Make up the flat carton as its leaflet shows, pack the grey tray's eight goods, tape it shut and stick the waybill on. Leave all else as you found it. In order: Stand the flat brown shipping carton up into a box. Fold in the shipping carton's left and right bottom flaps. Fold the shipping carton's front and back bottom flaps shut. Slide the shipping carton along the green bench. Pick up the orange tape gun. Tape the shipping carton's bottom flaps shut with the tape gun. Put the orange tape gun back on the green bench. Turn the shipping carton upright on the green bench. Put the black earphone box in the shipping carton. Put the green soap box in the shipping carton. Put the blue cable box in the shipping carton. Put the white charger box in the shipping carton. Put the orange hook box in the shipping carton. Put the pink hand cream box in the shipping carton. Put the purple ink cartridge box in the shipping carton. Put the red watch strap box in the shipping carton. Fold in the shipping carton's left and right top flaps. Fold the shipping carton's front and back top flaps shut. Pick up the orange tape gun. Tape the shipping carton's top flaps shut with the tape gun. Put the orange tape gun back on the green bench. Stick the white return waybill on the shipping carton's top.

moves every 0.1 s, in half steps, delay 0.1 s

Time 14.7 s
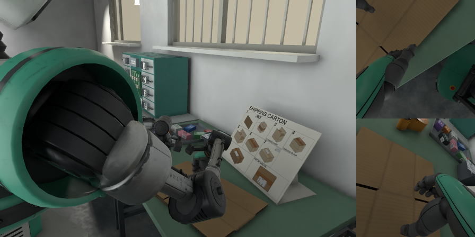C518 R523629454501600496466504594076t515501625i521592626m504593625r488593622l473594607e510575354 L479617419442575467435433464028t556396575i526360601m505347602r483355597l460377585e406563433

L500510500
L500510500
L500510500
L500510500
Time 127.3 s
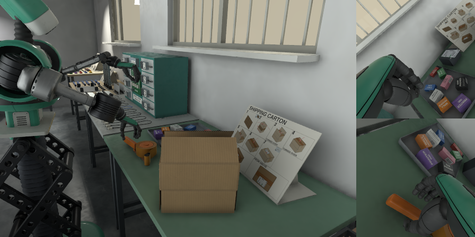C518 R433630560496600496579506561052t515513624i521580626m504580625r487581621l472583609e434559463 L440556597542591497410542507000t508458623i521452625m503448626r488449622l472447609e318549611

R497542500e487518507
R499530499
R500524500
R500514500 Lt499500500
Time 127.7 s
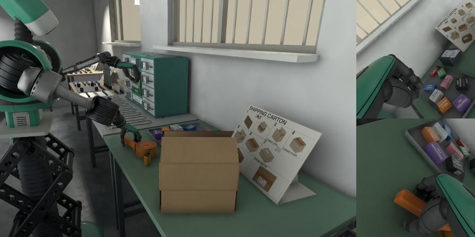C518 R433638560496600497579505561052t515513624i521579625m504580625r487581621l472583609e430563465 L440556597542591497410542507000t509458622i521452625m503448626r488449622l472447609e318550611

Ri500502500
hold
Ri501503500
R499512496t500503501i501499501m500498501r500497500l500497500
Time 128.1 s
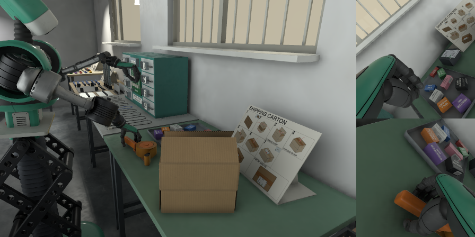C518 R433638560497600498579504561051t515513624i520578625m504580625r487581621l472583609e430563465 L440556597542591497410542507000t509458622i521452625m503448626r488449622l472447609e318550611

R499510496t500505501i501496501m500496501r500495500l500495500
Rt500505500r500495500l500495500
R497510497t500505499i500495500m500495500r500495500l500495500
Rt500505500i500495500m500495500r500495500l500495500
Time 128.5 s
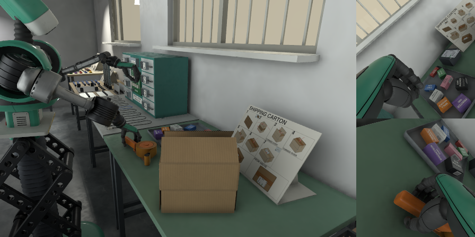C518 R433638561497600498579503561044t515518625i521577625m504577625r487576621l472578609e430563465 L440556597542591497410542507000t509458622i521452625m503448626r488449622l472447609e318550611

Rt500504500m500495500r500495500l500495500
Rt500504500m500495500r500495500l501495500
Rt500504500i501495500m500495500r500495500l501495500
Rt500501500m500495500r500495500l500495500
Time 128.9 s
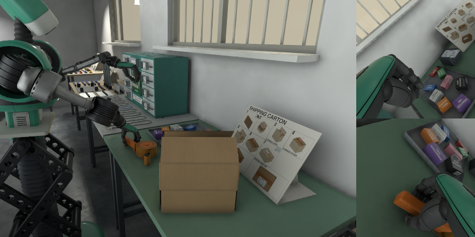C518 R433638561497600498580503561036t515522624i520577625m504570625r487569621l472571609e430563465 L440556597542591497410542507000t509458622i521452625m503448626r488449622l472447609e318550611

Rt500499500m500495500r500495500l500495500
Ri500494500m500495500r500495500l500495500
Rm500495500r500495500l500495500
Rm500495500r500495500l500495500
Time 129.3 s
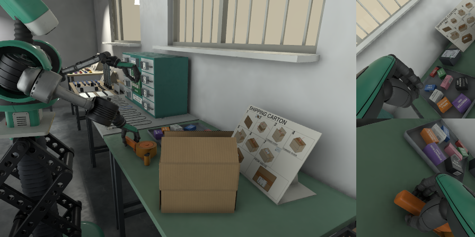C518 R433638561497600498580503561032t515522625i521576626m504564625r487563621l472565609e430563465 L440556597542591497410542507000t509458622i521452625m503448626r488449622l472447609e318550611

Ri500493500m500495500r500495500l500495500
Rm500495500r500495500l500495500
Rm500495500r500495500l500495500
Ri500492499m500494500r500499500l500495500
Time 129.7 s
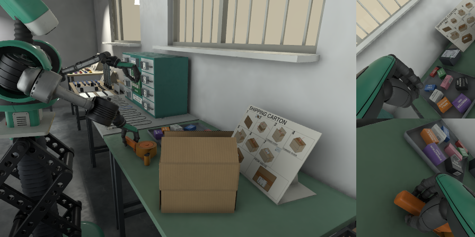C518 R433638561497600498580503561029t515522625i521575626m504557626r487557622l472558609e430563465 L440556597542591497410542507000t509458622i521452625m503448626r488449622l472447609e318550611

Ri500492499m500494500r500501500l500496500
Ri500492499m500499499
Ri500494500
R497510494i500494500l501500500
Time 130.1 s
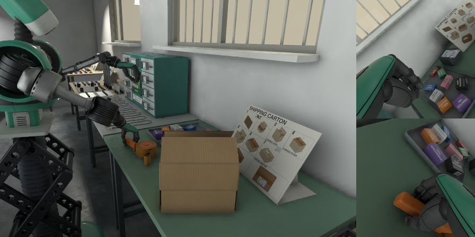C518 R433638561497600498579504561026t515520625i521570626m504554626r487557622l472554609e430563465 L440556597542591497410542507000t509458622i521452625m503448626r488449622l472447609e318550611

hold
Ri501492499
Ri500492499
hold
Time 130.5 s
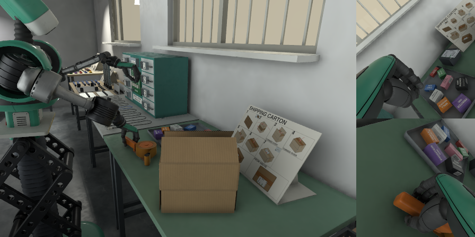C518 R433638561497600498579504561025t515520625i521565626m504555625r487557622l473555610e430563465 L440556597542591497410542507000t509458622i521452625m503448626r488449622l472447609e318550611

Ri500494500
hold
Ri500494500
Ri500493500
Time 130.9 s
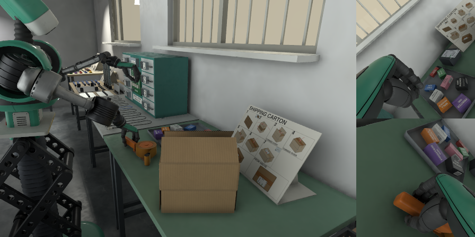C518 R433638561497600498579504561022t515520625i521560626m504555625r487557622l473555610e430563465 L440556597542591497410542507000t509458622i521452625m503448626r488449622l472447609e318550611

Ri500493500
Ri500492499
Rt501520496i499491496m500496498r500497499l500499499
Rt503536489i499485493m501491496r501495498l500498499
